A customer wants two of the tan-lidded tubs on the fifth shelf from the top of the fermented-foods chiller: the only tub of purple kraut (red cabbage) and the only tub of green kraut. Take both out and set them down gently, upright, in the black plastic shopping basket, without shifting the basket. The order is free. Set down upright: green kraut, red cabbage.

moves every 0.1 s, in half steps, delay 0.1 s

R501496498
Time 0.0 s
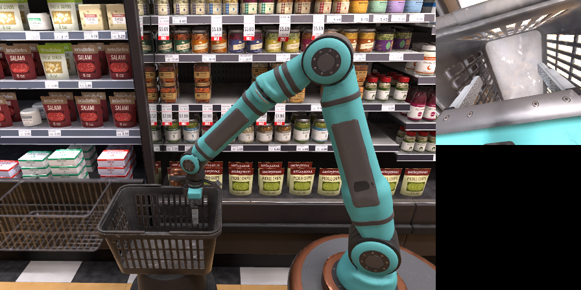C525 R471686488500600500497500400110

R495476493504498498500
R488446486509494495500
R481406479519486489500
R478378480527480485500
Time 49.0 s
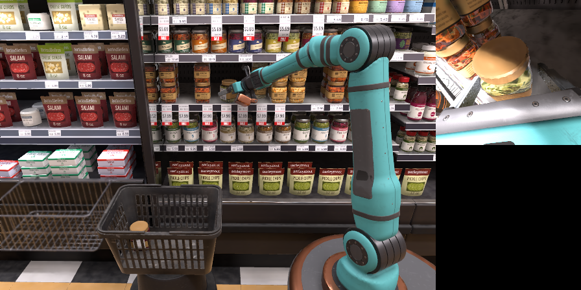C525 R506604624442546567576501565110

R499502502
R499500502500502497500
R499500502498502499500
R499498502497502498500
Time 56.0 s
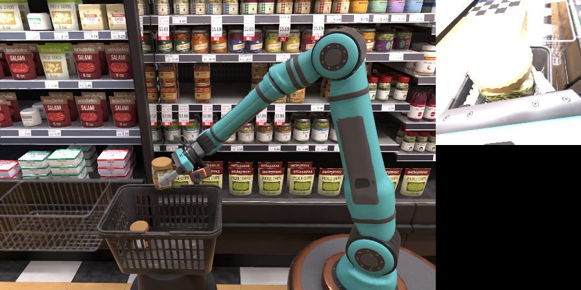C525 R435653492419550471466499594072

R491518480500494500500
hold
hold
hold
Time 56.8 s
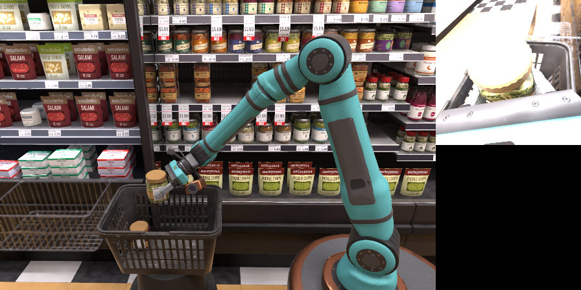C525 R430663484421550466461499592072

R477606439500486500500
R487616446500486500500
R496622456500488500500
R502624466500490500500
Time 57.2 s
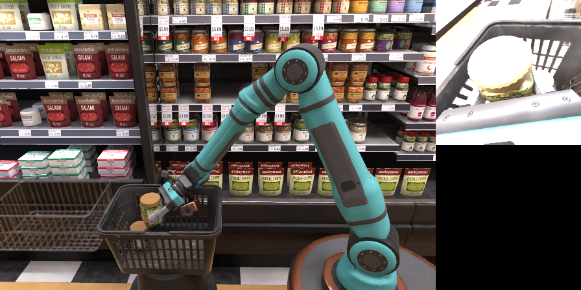C525 R427683474424551460453499588072

R504626475
R506624482499496502500
R506620489
R505610494
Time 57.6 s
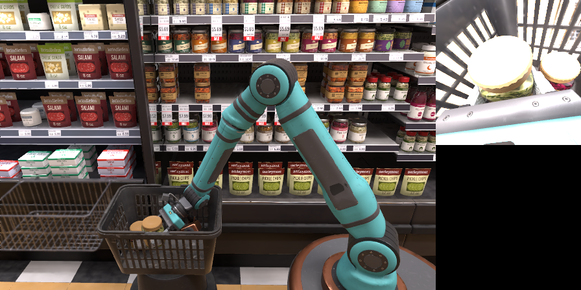C525 R427706471425550457450500587072

R504590498
R503568500
R503544500
R501526498
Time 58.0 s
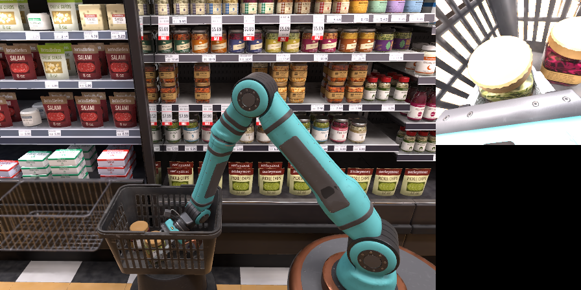C525 R427720471425550457450500587072

R501512498
R501504498500498500511
hold
hold
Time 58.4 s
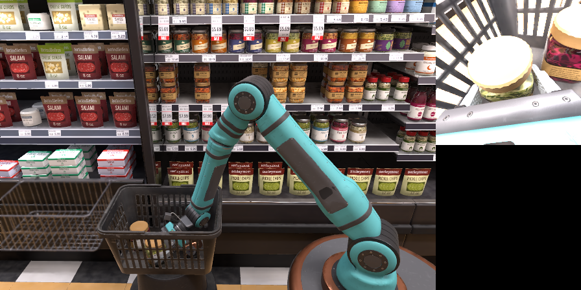C525 R427723471425550456450500586083

hold
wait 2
R500480500
R500462500
R500446500
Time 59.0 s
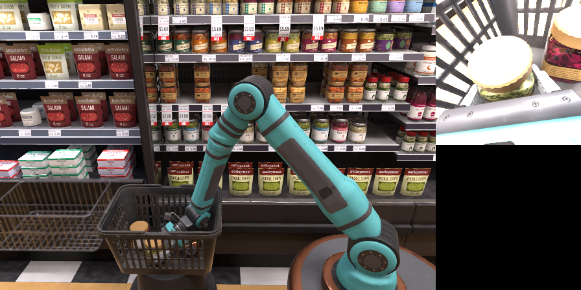C525 R427720471425550456450500586083

R501446498
R501446498
R501446498
R501442498
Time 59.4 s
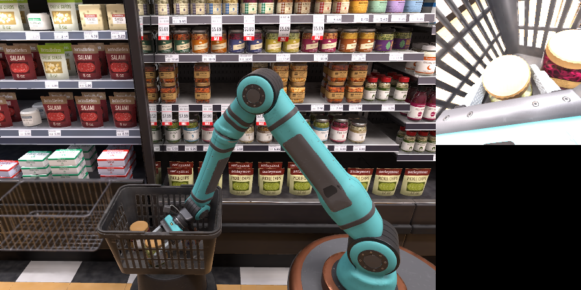C525 R427711471425550456450500586083

R501438498
R501428498
R500418500
R500402503
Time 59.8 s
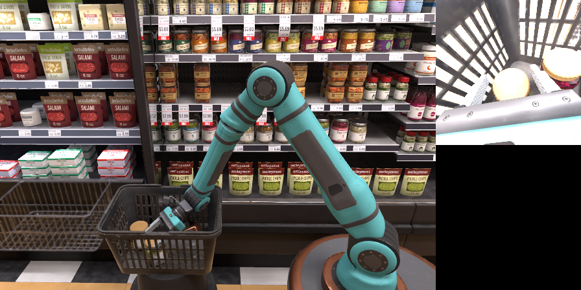C525 R427700471425550456450500586083

R501388506
R501376508
R503372510500500500527
R504372511
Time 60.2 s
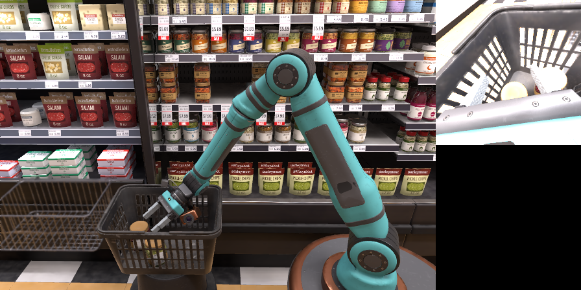C525 R427680472425550456450500586089

R508372509
R511374506
R512380502
R511398499
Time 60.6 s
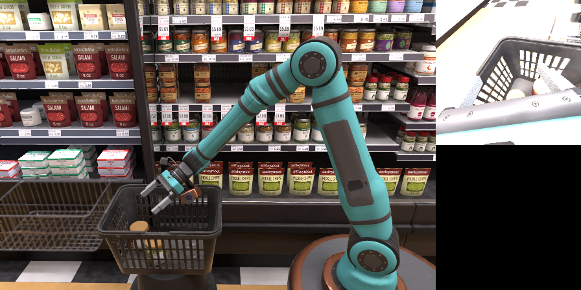C525 R429658473425550456450500586110

R508418499
R507450498
hold
hold
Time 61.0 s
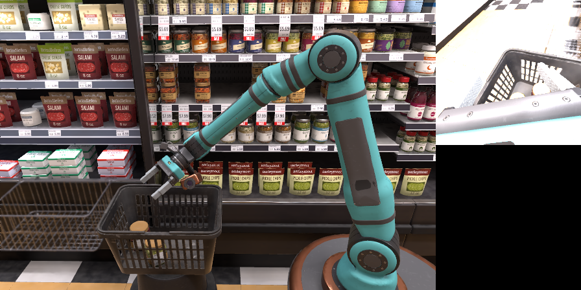C525 R430647473425550456450500586110

hold
hold
hold
hold
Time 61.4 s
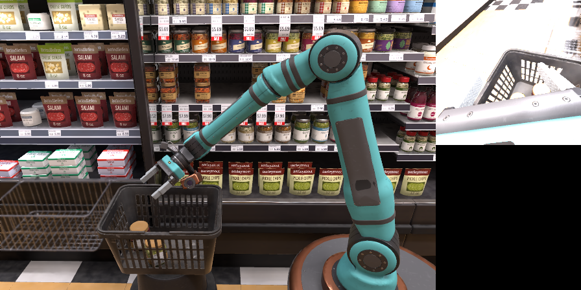C525 R430648473425550456450500586110

hold
hold
hold
hold
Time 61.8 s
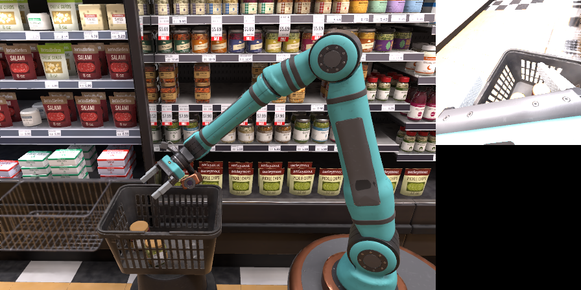C525 R430648473425550456450500586110

done
